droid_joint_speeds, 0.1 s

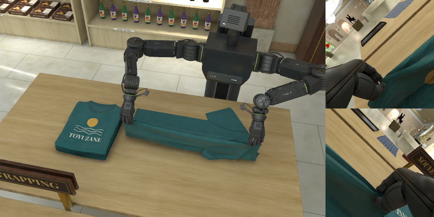R joints 106 78 -105 100 80 -53 21, 544 -405 943, 3 0 -100, 100 8 3, 1, tips 14 29 104, 17 43 106, 7 42 105, -10 39 103, -23 40 92. L joints 124 50 -126 125 61 -63 88, 502 180 943, 4 0 -100, -100 -8 -4, 0, tips 17 -41 101, 17 -54 106, 2 -49 106, -11 -45 102, -24 -45 92. Torso joints 637. Base. Camera 1468 6 2055, -68 -18 -71, -27 96 1

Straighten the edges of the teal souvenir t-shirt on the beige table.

[-0.14, -0.20, -0.07, -0.25, 0.04, 0.14, -0.04, 1.00, 0.000, 0.000, 0.000, 0.000, 0.000, 0.000, 0.000, 0.000, 0.000, 0.000, 0.000, 0.000, 0.000, 0.000, 0.000, -0.38, -0.04, 0.19, -0.29, -0.06, 0.04, -0.17, 1.00, 0.000, 0.000, 0.000, 0.000, 0.000, 0.000, 0.000, 0.000, 0.000, 0.000, 0.000, 0.000, 0.000, 0.000, 0.000, -0.003, 0.000, 0.000, 0.00]
